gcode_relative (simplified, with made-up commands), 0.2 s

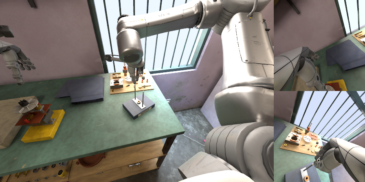R 536 -237 185, 3 -3 -100, 76 -65 4, 4, tips 17 39 134, 26 59 135, 7 60 135, -11 46 60. L 658 190 276, 0 0 -100, -100 0 0, 104, tips 9 10 133, 25 -112 135, 6 -113 135, -11 -113 131. Base. Head -27 41. Camera 131 -39 495, 67 -35 -65, -46 -89 0

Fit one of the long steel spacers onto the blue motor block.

T1 G91 G1 X0.7 Y0.2 Z-2.5 A-0.4 B-0.1 C0.2 S0.0
